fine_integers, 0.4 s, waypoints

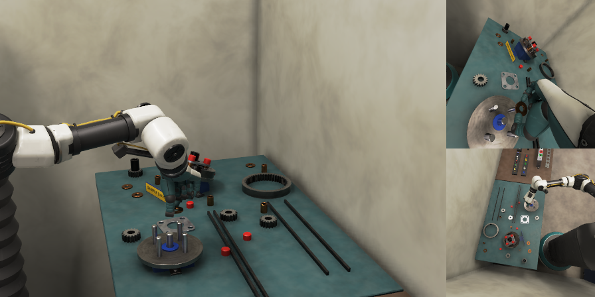R 406 -457 954, -2 -2 -100, 68 74 -3, 15, tips 17 25 107, 18 67 108, 6 44 65, -10 42 58, -22 41 52. Base. Camera -107 -1462 1491, 51 80 -33, 84 -54 -1
40572,-45666,95361,-11358,-29192,407,1530,1708,2527,10681,1753,6715,10798,625,4400,6453,-976,4152,5776,-2187,4142,5218,0,0,0

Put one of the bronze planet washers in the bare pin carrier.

39975,-50427,93511,-11824,-28999,469,41,1693,2847,10528,1821,6248,10636,622,4401,6444,-982,4166,5767,-2127,4062,5269,-11,5,-1
